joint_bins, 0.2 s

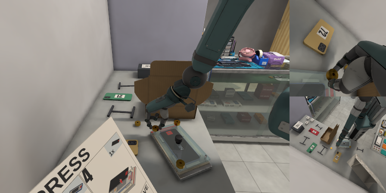R joints -40 38 125 -20 0, 427 330 54, 0 0 -100, 76 65 0, 9, tips 12 30 124, 17 64 126, 7 45 70. Torso joints 721. Base. Camera 77 664 452, 68 -55 -49, -62 -78 1

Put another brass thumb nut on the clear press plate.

128 128 128 128 128 35 126 115 130 126 141 131 128 128 128 128 128 128 128
